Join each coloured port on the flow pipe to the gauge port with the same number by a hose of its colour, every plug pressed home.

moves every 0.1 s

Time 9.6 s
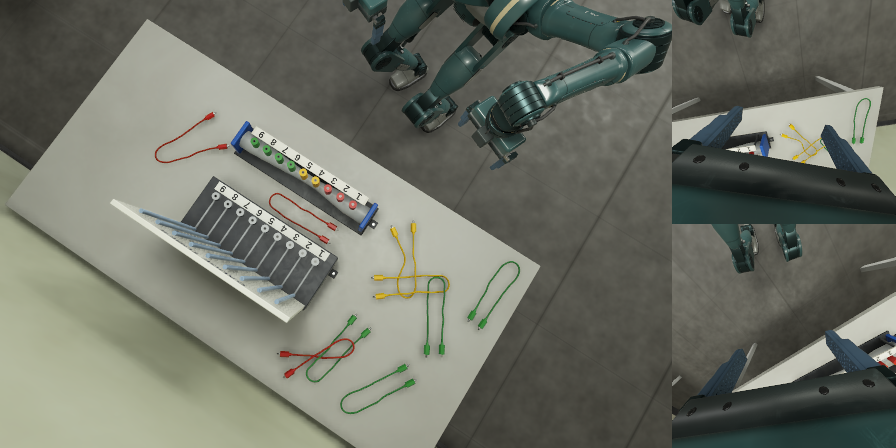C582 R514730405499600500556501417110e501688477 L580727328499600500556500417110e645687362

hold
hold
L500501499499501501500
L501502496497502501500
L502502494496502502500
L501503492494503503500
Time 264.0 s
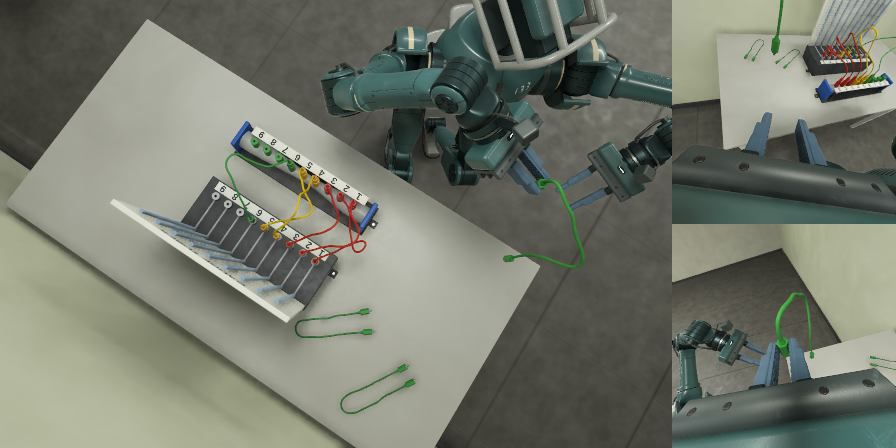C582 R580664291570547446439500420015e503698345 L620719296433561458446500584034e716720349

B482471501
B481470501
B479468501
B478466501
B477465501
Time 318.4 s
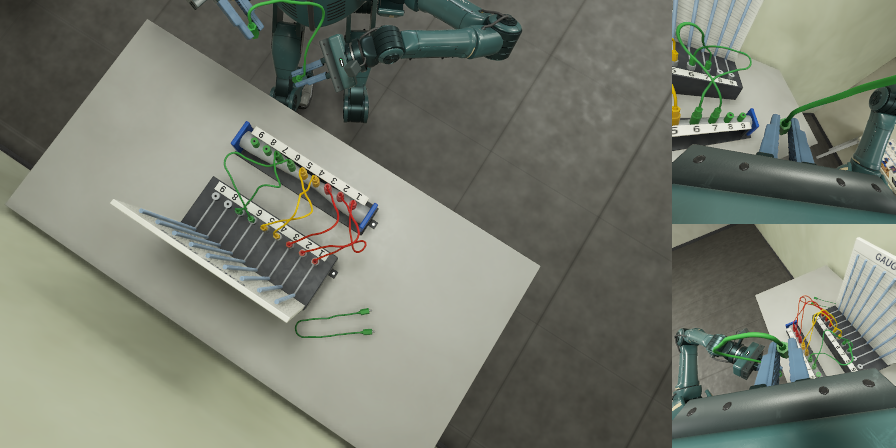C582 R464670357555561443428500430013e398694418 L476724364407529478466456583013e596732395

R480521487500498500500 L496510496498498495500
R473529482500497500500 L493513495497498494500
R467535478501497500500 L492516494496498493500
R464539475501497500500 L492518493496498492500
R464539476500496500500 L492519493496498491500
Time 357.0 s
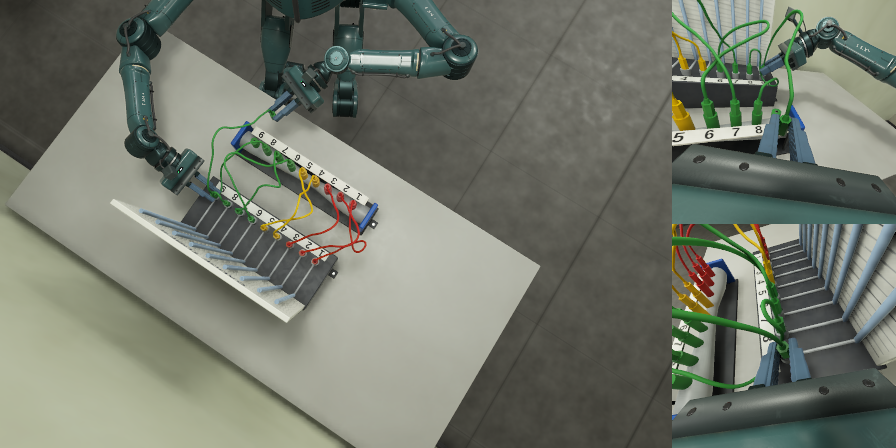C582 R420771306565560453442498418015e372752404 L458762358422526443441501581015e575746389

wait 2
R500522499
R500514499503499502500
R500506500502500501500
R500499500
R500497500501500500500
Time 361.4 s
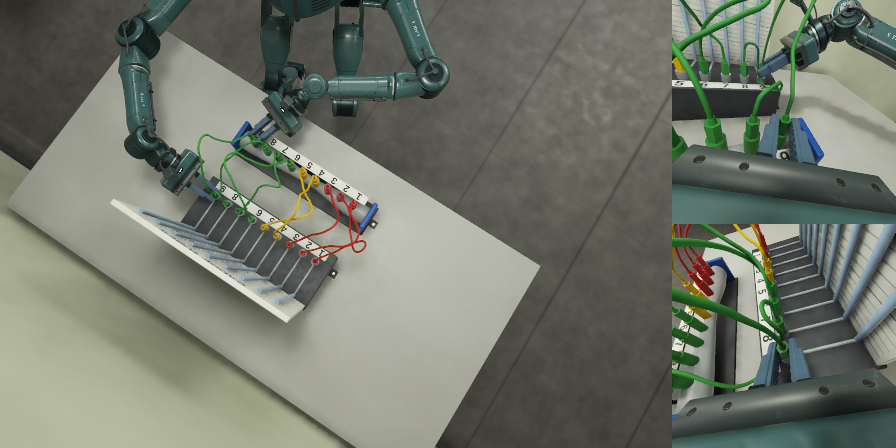C582 R420771306564562454442499418015e372750404 L443770344422525443441501581015e561758382

L500499501502499499500
L500497501501500499500
hold
hold
R500497500499500500512 L500498501500500501512
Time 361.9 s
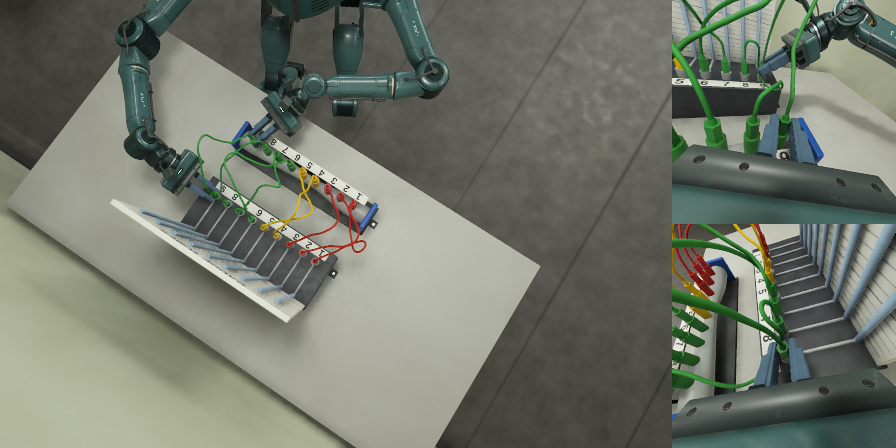C582 R420771306564562455443500418015e372750404 L443770344422527443441500581015e561757382

L500500501
hold
R498505501 L501502500500500500500
R497503501 L502500501
R497499502 L504497503
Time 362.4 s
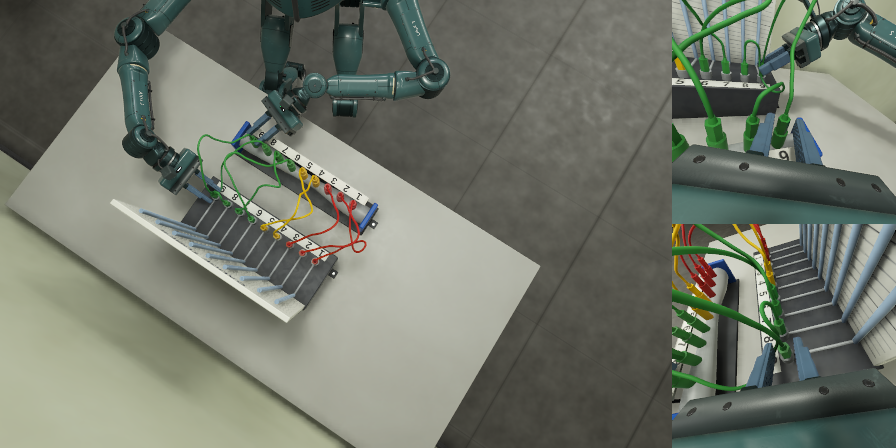C582 R420770307564561454443499418027e372750404 L444769345422526443441500581027e561757382

R496495503 L507493505
R494490504 L510489507500500500507
R491482506 L514479509e513480505
R488475508500500500507 L516470511
R486467510 L518459513
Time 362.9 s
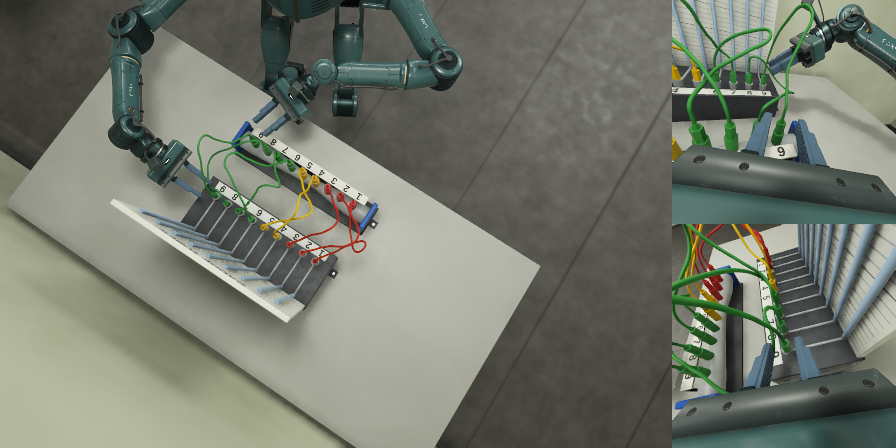C582 R415760310564561454443499418034e370747406 L451758350422526443441500581034e568750384

R487461511 L519453513501501499500
R488457513 L523451514502501497500e521455519
R491455517 L528452515503502494500
R498459523500501500500 L535458516505503492500
R504466529 L540464516507504490500
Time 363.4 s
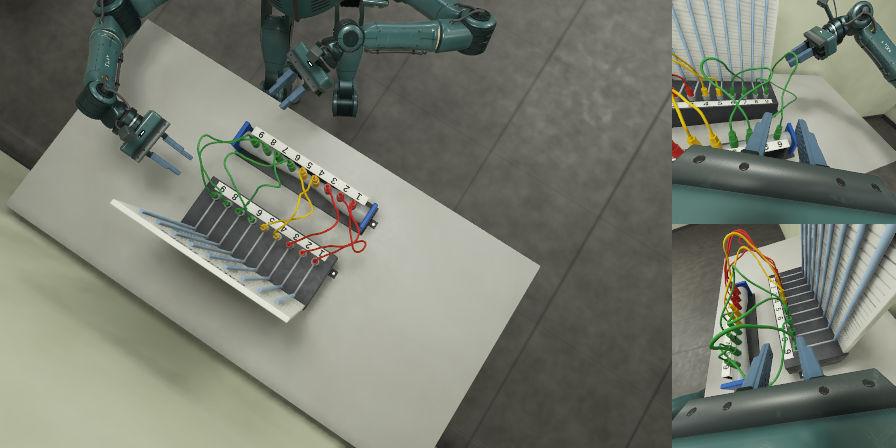C582 R411737320564561453442499419034e366737411 L467733358423536447444501583034e580728396

R512472536500502500500 L545467518508505488500
R520477543501502500500 L547470520509505487500
R525480548501502499500 L542475518509505488500
R527482550500502499500 L535480515508505489500
R526484550500502500500e487490523 L524487510505504492500
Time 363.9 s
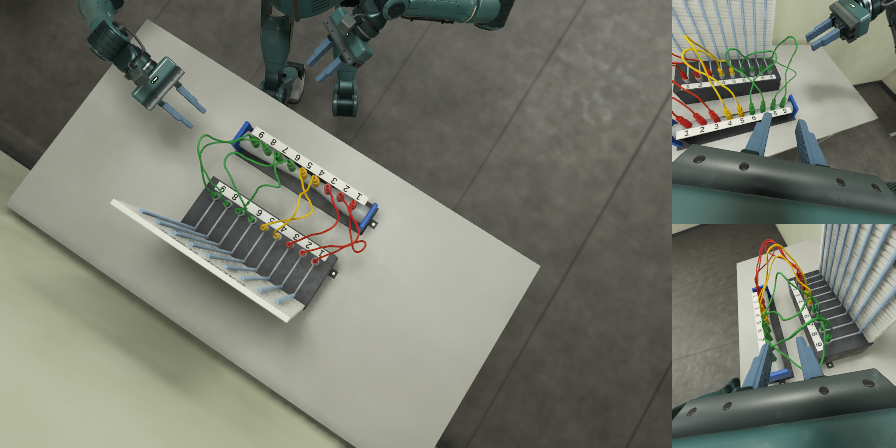C582 R423726344562561450438499422034e356733424 L489718367429558460452501588034e590723408

R527484551501502500500 L516492506504502495500
R527484550501502500500 L508496502
R526485547501502500500 L502499500
R521488540501502500500
R517490532
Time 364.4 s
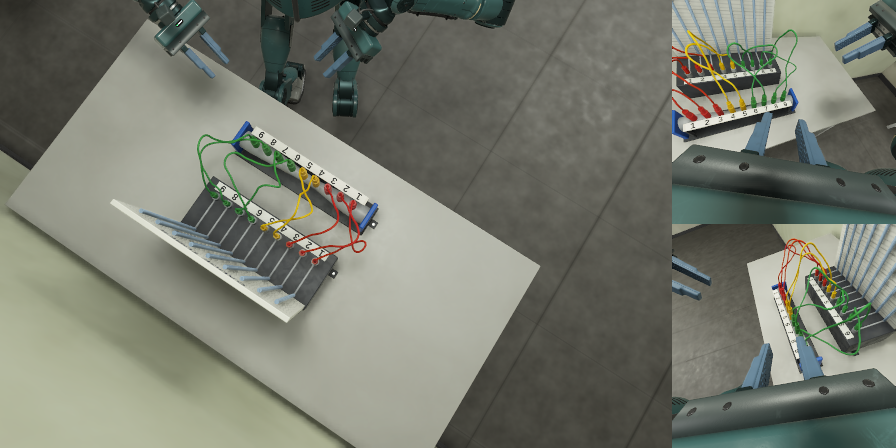C582 R436718369559562448434499425034e353727432 L492717368430561463453500588034e590723409

R512492522500501500500
R508495513
R504498506
hold
hold
R500500500
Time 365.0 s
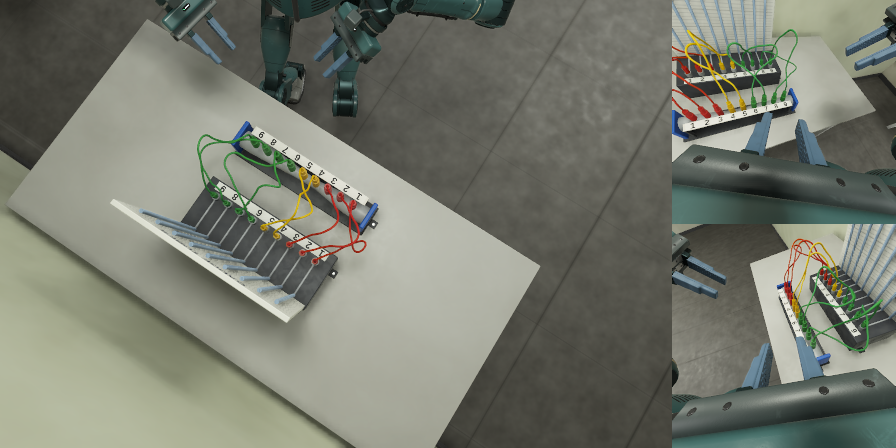C582 R439716374559562447433499425034e353725433 L492717368431561463452500588034e590723409

hold
R500501500
R501502500
hold
R500501500
hold
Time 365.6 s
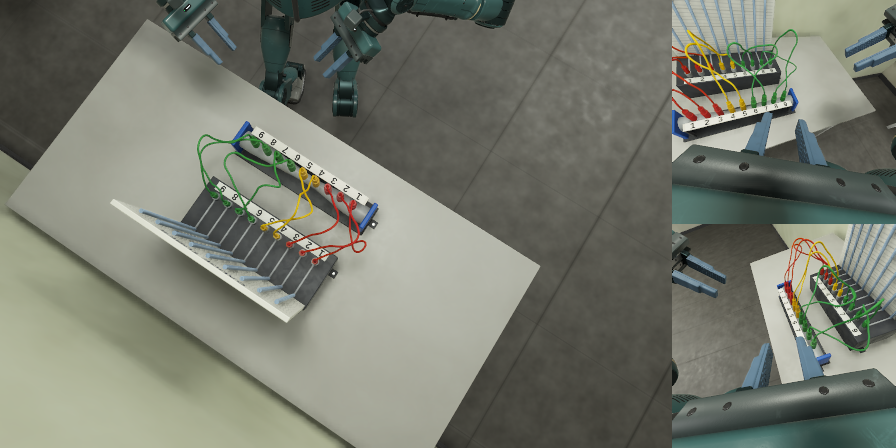C582 R439717374559562447433499425034e353725433 L492717368431561463452500588034e590723409

hold
hold
hold
hold
hold
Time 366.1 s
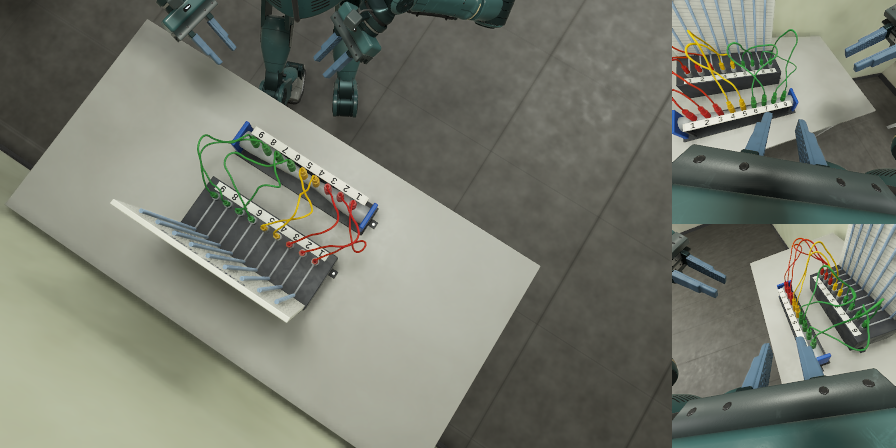C582 R439717374559562447434499425034e353725433 L492717368431561463452500588034e590723409

done
